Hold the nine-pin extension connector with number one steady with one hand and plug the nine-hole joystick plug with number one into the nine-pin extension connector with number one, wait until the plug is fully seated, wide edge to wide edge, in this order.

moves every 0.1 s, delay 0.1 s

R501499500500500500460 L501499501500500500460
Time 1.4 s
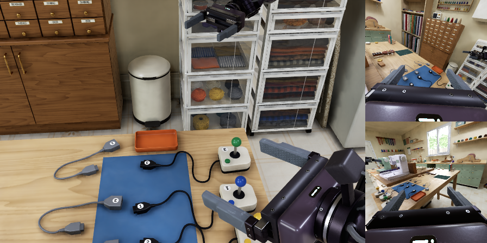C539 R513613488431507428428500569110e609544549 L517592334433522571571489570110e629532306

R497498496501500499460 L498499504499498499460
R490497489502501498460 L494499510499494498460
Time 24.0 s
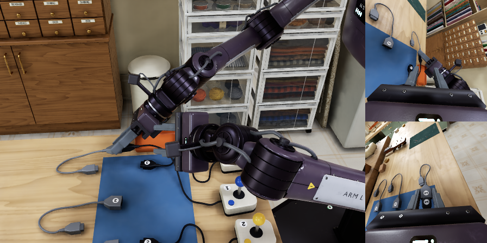C539 R458653411426563475494530595029e558613493 L486629393435546560501422562038e600627348

R500506501515494506500
R500507502514495506500
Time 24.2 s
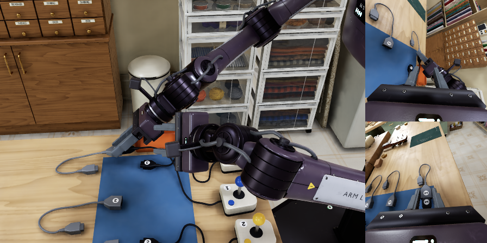C539 R458655411424562480489518598029e555611493 L486629393435546560501422562038e600627348

R500509502513496505500
R501511501509497504500
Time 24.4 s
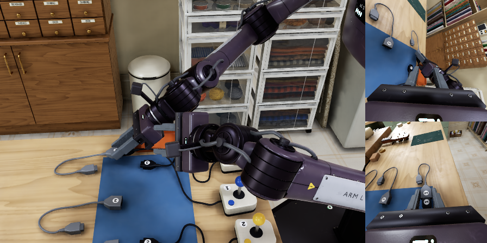C539 R457657412422561483484507599029e554609492 L486629393435546560501422562038e600627348

R501511501504498502500
R501508501
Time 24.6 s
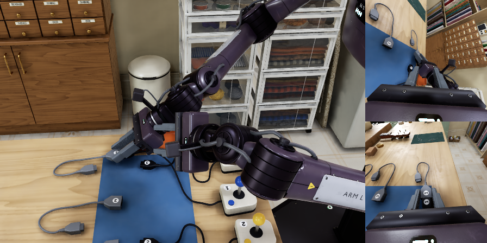C539 R457660412421560485482501598029e553608492 L486629393435546560501422562038e600627348

hold
hold
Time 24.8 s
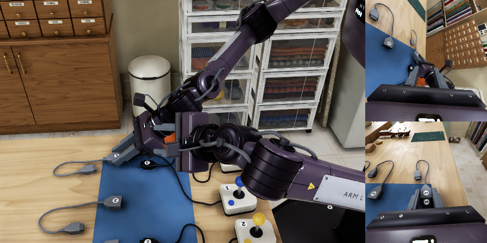C539 R457661412421559485482500598029e553608491 L486629393435546560501422562038e600627348

L501499501
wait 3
L500498501
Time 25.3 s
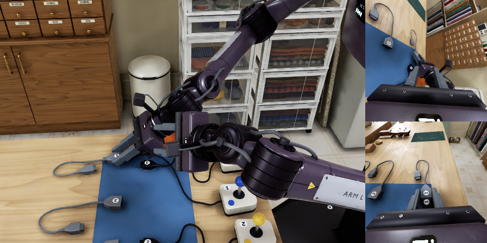C539 R457661412421560485482500598029e553608491 L486629393435546560501422562038e600627348

hold
hold
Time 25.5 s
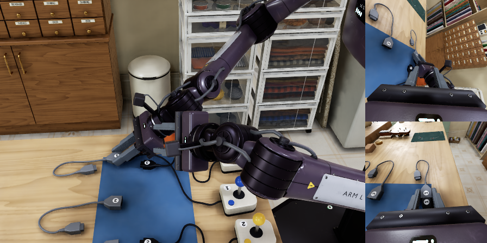C539 R457661412421559486482500598029e553608491 L486629393435546560501422562038e599627348

hold
R501500500500500500515
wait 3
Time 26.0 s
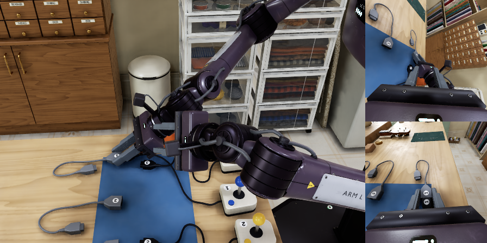C539 R457661412421560486482500598035e553608491 L486629393435546560501422562038e599627348

R501500501499500500500
hold
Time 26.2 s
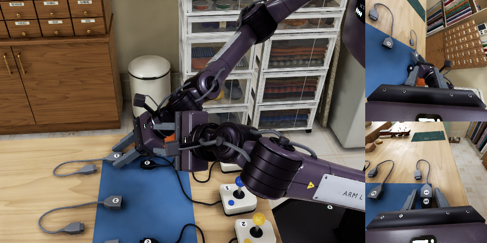C539 R457661412421559485482501598044e553609491 L486629393435546560501422562038e599627348

R502494501
R504485502
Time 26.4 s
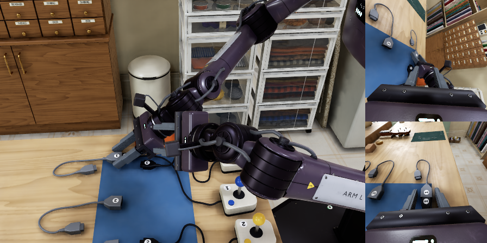C539 R458661412421560485482501598044e553609492 L486629393435546560501422562038e599627348

R509473504e502501511
R517464508
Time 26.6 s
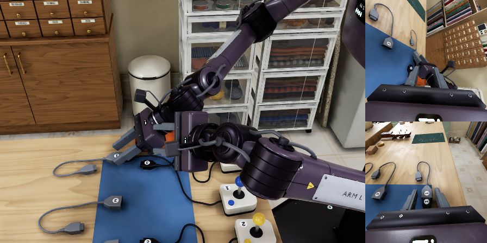C539 R459655412421559485482501598044e554609495 L486629393435546560501422562038e599627348

R523461512
R527462516
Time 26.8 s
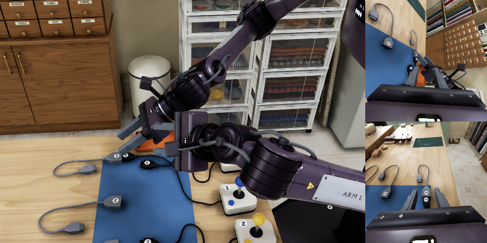C539 R466644415421559485482501598044e555609500 L486629393435546560501422562038e599627348

R527469515
R522479512
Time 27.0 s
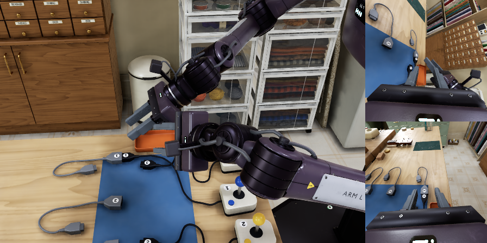C539 R470639418421559485482501598044e557609506 L486629393435546560501422562038e599627348

R514487508
R506495504
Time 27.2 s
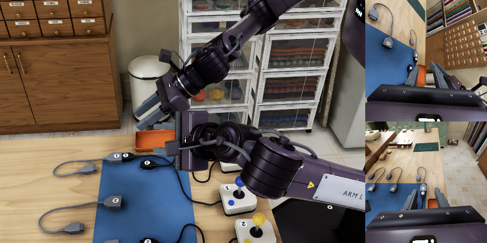C539 R474637420421559485482501598044e559610508 L486629393435546560501422562038e599627348

hold
hold
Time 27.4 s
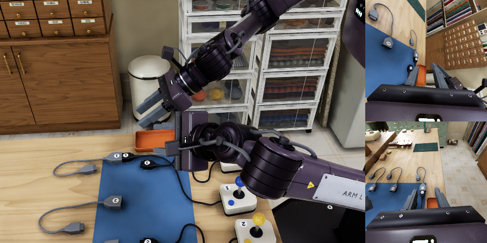C539 R474637420421560485482501598044e559610509 L486629393435546560501422562038e599627348

hold
hold
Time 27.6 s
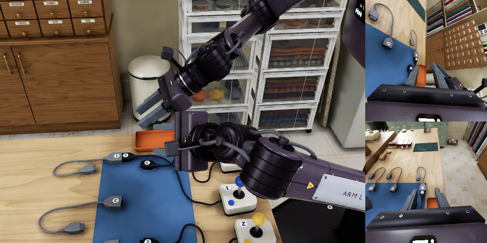C539 R474637420421560485482501598044e559610509 L486629393435546560501422562038e599627348

hold
hold
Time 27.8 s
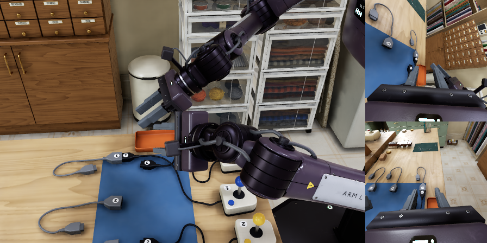C539 R474636420421560485482501598044e559610509 L486629393435546560501422562038e599627348

R501499501
hold
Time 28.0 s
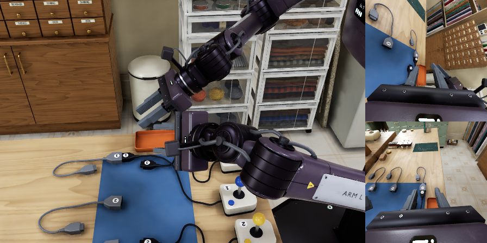C539 R474636420421559485482501598044e559610509 L486629393435546560501422562038e599627348

hold
hold
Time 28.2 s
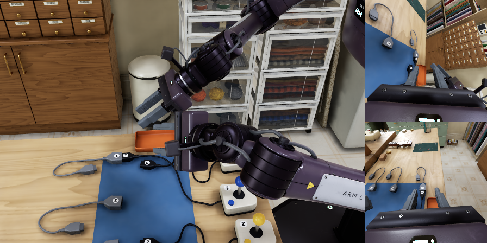C539 R474636420421559485482501598044e559610509 L486629393435546560501422562038e599627348

hold
hold
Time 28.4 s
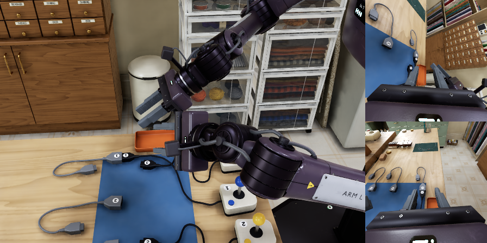C539 R474636420421559485482501598044e559610509 L486629393435546560501422562038e599627348

hold
hold
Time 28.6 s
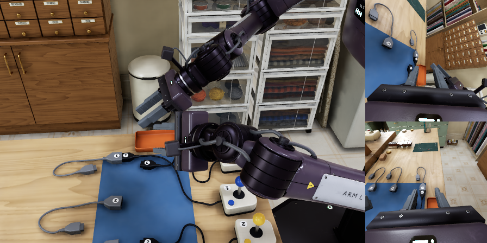C539 R474636420421559485482501598044e559610509 L486629393435546560501422562038e599627348

hold
hold
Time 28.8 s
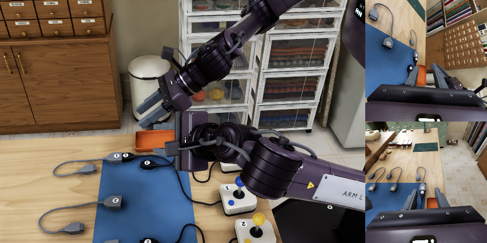C539 R474636420421560485482501598044e559610509 L486629393435546560501422562038e599627348

done
